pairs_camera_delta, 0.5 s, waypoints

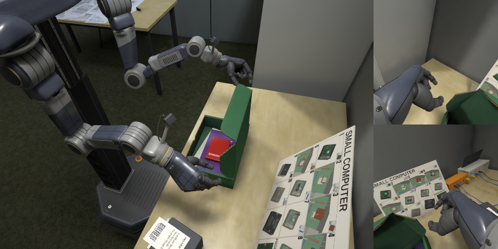R 76 138 668, 78 19 60, 36 65 -67, 20, tips 15 22 124, 15 72 125, 7 44 74, -10 40 66, -22 39 60. L 225 -159 927, 42 91 -3, -88 40 -25, 20, tips 15 -22 124, 15 -72 125, 7 -44 74, -10 -40 66, -21 -39 60. Base. Camera 786, -9 -68 -73

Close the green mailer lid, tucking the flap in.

R: position x=+40 y=-6 z=-2 rotation rx=+0.0 ry=+0.2 rz=-0.2 grip=-1 thumb thumb_x=+0 thumb_y=+0 thumb_z=+0 index index_x=+0 index_y=+0 index_z=+0 middle middle_x=+0 middle_y=+0 middle_z=+0 ring ring_x=+0 ring_y=+0 ring_z=+0 little little_x=+0 little_y=+0 little_z=-1 | L: position x=+27 y=+19 z=-23 rotation rx=-0.5 ry=+0.2 rz=-0.1 grip=-1 thumb thumb_x=+0 thumb_y=+0 thumb_z=+0 index index_x=+0 index_y=+0 index_z=+0 middle middle_x=+0 middle_y=+0 middle_z=+0 ring ring_x=+0 ring_y=+0 ring_z=+0 little little_x=+0 little_y=+0 little_z=-1 | base forward=+0 left=+0 turn_left=+0.0
